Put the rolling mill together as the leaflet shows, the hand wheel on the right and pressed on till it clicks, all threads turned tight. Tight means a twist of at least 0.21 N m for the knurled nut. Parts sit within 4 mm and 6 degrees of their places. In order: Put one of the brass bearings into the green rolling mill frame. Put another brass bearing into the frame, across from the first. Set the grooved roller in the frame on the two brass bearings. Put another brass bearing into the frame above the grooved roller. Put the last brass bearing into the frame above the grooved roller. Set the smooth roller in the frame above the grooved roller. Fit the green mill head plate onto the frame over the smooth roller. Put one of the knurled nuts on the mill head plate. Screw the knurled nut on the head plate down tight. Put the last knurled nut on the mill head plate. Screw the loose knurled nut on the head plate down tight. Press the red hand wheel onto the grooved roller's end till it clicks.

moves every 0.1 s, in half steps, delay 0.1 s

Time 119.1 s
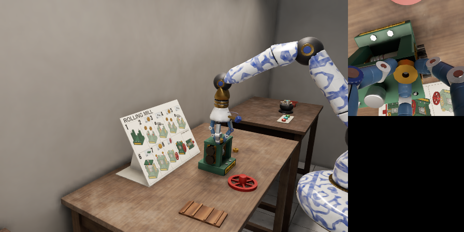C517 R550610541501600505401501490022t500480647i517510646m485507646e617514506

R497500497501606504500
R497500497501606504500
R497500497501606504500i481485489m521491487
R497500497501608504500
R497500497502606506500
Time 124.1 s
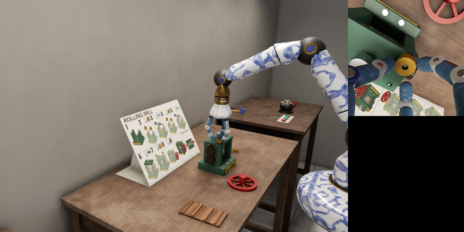C517 R550606540500600505456505410032t500475647i521512647m480512647e620514509

R502502499499388496500
R502500499501388494500
R502504499501388494500
R503510500499386496500
R503514500499388496500
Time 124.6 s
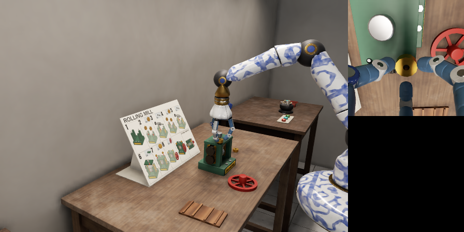C517 R550607540501600505555504417032t500475647i521512647m480512647e623517515

R503516500500396497500
R500510500499434498500
R500502500499476498500
R500500500500496500500
hold
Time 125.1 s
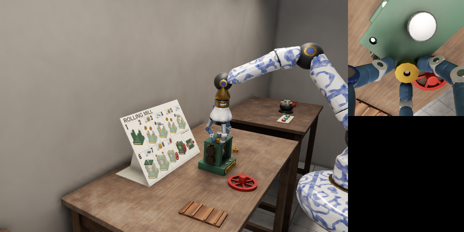C517 R550610540501600505593501464032t500475647i521512647m480512647e625520521

hold
R501498502500504500500t500504500i497498500m502499500
R503500500500506500500t500506500i495497500m504497500
R503500500500506500500t500506500
R500500500500512500500t500501500i495497500m505497500
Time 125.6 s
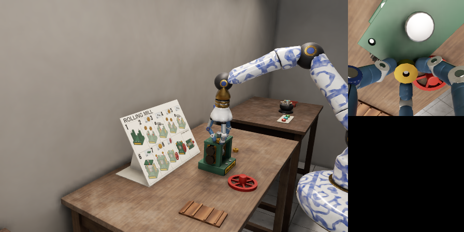C517 R551610540500600505592502461027t500478647i519511647m482510647e625519520

R500500500500546503500t500501499i499500499m505498500
R499500498501586504500t500506497i494497497m504498498
R499502498501606504500t500513495i486493493m511494494
R497500500500608503500t500519492i479489488m517490489
R500500500498608504500t500520491i477488487m519489488
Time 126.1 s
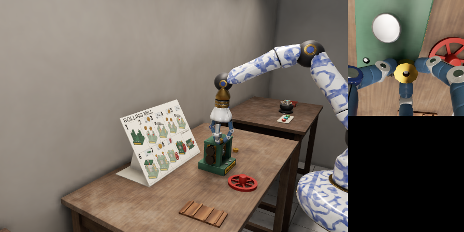C517 R550610540500600505551504414023t500479647i518510647m485509646e623517517

R499500498499608506500
R499500498501608504500
R499500498501608504500i478487488
R499500498501608504500
R499500498501608504500
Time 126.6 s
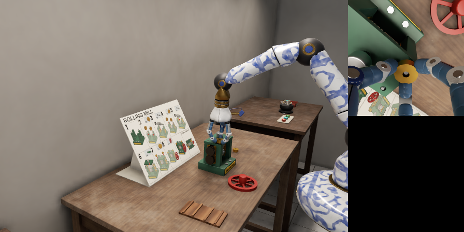C517 R550610541500600505455505411022t500480647i517510646m484508646e620515510

R497500500499608506500
R497500500499608506500
R497500500501608504500
R497500500501608504500
R497500500499608506500
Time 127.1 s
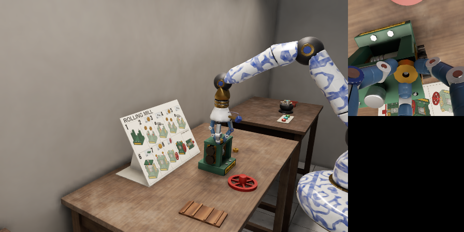C517 R550610541501600505401501489022t500480647i517510646m484508646e616514505

R498500501499608506500
R498500501501608504500i480486488m520491488
R499500498501608504500
R499500498502608506500
R500500500502608506500e493498485
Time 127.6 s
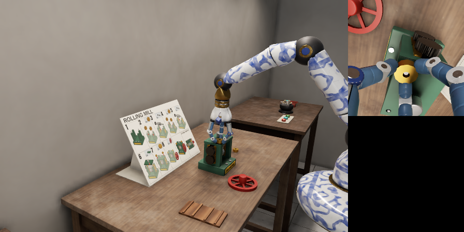C517 R551610541500600504437497578022t500480647i517510647m484508646e613514500

R498500501501608504500
R498502501501608504500
R499502498503608503500
R499502498503608503500
R500502500501608504500
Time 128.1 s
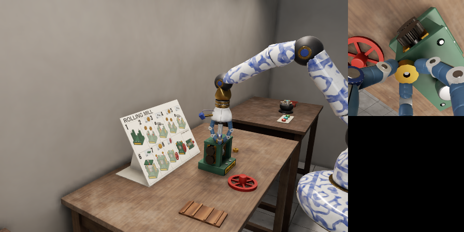C517 R551610541500600504531496595022t500481647i517510647m484509646e611514495

R500502500501608504500
R500502500503608503500
R500502500503608503500
R500502500501608504500
R500502500501608504500
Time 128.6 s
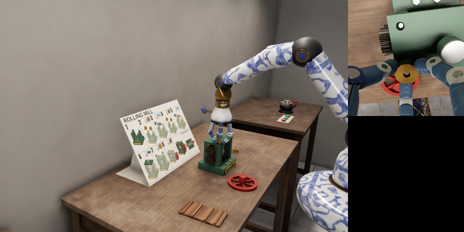C517 R551610540500600505597499525022t500481647i518510647m485509646e607514489

R500502500500608503500
R499502498500602503500
R500502500501564502500
R502502499500524500500t500517492
hold
